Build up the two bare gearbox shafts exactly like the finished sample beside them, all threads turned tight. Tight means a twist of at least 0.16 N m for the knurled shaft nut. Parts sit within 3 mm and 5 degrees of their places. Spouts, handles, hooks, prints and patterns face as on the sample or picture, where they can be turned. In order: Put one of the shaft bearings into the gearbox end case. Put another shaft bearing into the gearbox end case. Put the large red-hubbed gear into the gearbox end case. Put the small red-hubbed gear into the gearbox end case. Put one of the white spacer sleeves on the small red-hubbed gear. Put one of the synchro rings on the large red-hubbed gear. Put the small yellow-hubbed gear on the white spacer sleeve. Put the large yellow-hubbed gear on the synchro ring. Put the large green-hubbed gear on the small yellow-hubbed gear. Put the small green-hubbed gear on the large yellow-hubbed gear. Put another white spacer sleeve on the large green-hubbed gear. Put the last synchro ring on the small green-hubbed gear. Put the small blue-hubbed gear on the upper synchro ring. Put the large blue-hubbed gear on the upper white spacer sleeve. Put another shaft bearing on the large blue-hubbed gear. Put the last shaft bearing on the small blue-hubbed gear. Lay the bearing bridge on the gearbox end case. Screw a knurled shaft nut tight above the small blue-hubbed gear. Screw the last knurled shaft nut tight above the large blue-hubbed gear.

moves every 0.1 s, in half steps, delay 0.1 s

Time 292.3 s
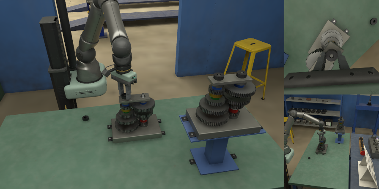C533 R481649471500600500448500586031e457560553

R500500500500608500500
R500500500500606500500
R500500500500606500500
R500500500500604500500
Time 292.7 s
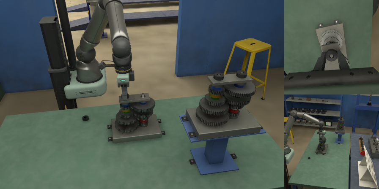C533 R481649471500600500518500598031e463563556

R500500500500590500500e536518513
R500500500500572500500
R500500500500542500500
hold
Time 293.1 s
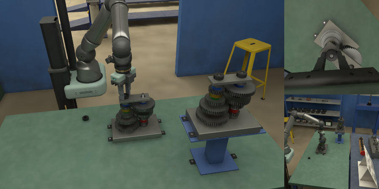C533 R481649471500600500565500576031e469566558

hold
R500500500500520500500
R500500500500540500500
R500500500500546500500
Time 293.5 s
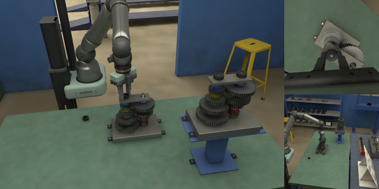C533 R481649471500600500578500562031e470567558

R500500500500546500500
R500500500500546500500
R500500500500544500500
R500500500500528500500
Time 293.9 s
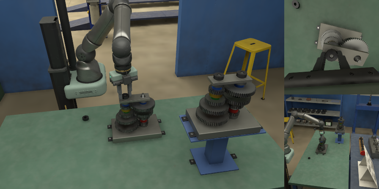C533 R481649471500600500594500535033e474569559

R500500500500512500492
hold
hold
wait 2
R500500500500502500522
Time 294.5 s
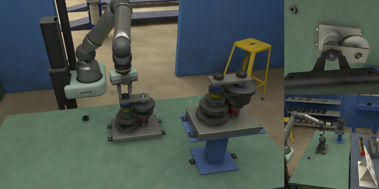C533 R481649471500600500594500534034e474569559

hold
hold
hold
R500490502500500500500
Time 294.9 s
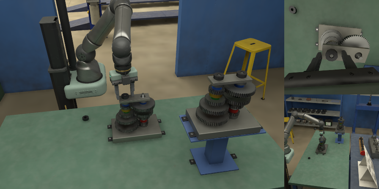C533 R481648471500600500594500533055e474569559

R498472502500496500500
R489458510500484500500
R475456522500466500500
R461470536500446500500
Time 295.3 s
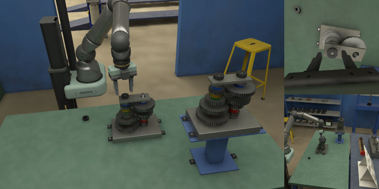C533 R478641474500600500589500545055e469565562

R450494546500428500500
R447518551500420502500
R443534553500416502500
R443544551500416500500
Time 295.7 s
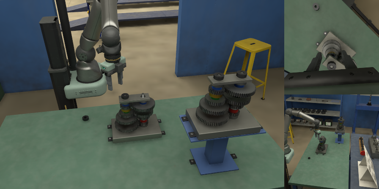C533 R465645486500600499541500591055e452554569

R443548547500416500500
R446548541500416502500
R447548536502414502500
R446548529502416500500
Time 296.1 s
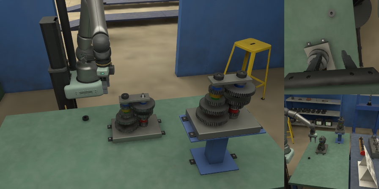C533 R453656495500600500477500597055e436549570

R449548522500416500500
R450548516500414500500
R451548510500414500500
R450548502500416500500
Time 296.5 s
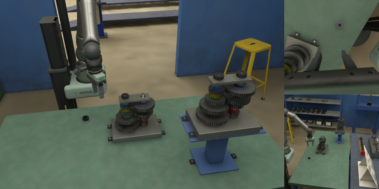C533 R443665498500600500428500569055e432549567

R453548495500416500500
R452552493500414502500
R452556491500414502500
R454564491500416500500
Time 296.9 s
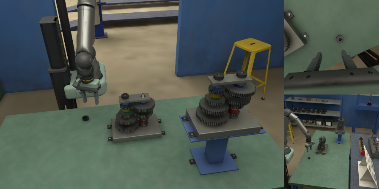C533 R432677497500600500401500511055e436552558

R456576489500420500500
R467576493500438500500
R481568497500464500500
R492550499498484500500
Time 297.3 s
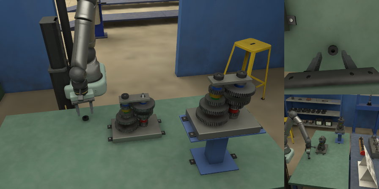C533 R425693495500600500406500466055e438558541

R498530498
R500514500
R500506500
hold
